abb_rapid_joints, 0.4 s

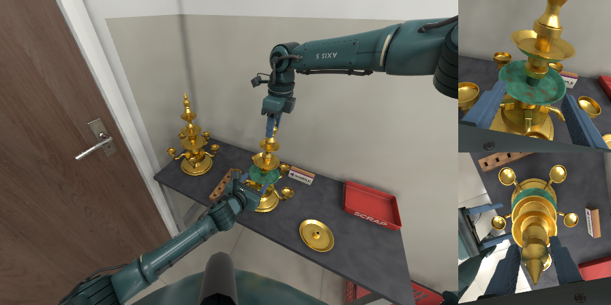R joints 116 19 -127 67 -56 77 162, 574 -163 357, 0 -1 -100, 80 -60 1, 37. L joints 24 8 -58 90 -18 -31 -136, 512 -116 183, 77 -58 -27, -60 -80 0, 70. Torso joints 446. Base. Camera 114 -4 663, 76 -3 -65, -4 -100 0
T_ROB_R: MoveAbsJ [116.1,19.4,-127.2,66.6,-56.0,77.0,161.8], vmax, fine, tool0;
T_ROB_R: g_MoveTo 37.1;
T_ROB_L: MoveAbsJ [23.7,7.6,-57.7,90.4,-18.1,-30.6,-136.0], vmax, fine, tool0;
T_ROB_L: g_MoveTo 70.0;
Set_torso [446.5];
Set_base [0.0,0.0,0.0];

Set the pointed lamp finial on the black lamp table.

T_ROB_R: MoveAbsJ [116.0,19.4,-127.2,66.6,-56.1,77.0,161.8], vmax, fine, tool0;
T_ROB_R: g_MoveTo 0.0;
Set_base [0.0,-0.1,0.0];
